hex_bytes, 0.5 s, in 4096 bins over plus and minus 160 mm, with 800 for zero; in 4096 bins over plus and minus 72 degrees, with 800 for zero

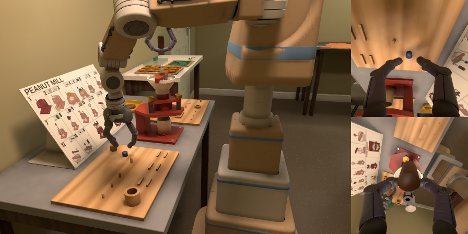R -56 149 1056, 0 100 -2, 100 0 6, 9, tips 0 -15 130, 0 10 130. L -188 415 807, 2 99 14, -99 0 13, 31, tips 0 24 146, 0 -24 146. Base. Camera 478, -1 37 93, 100 2 0

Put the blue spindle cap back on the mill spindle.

7AF7FB912801806815FFF8008008008008008007FE804802800800800C00800800800800800800800800800
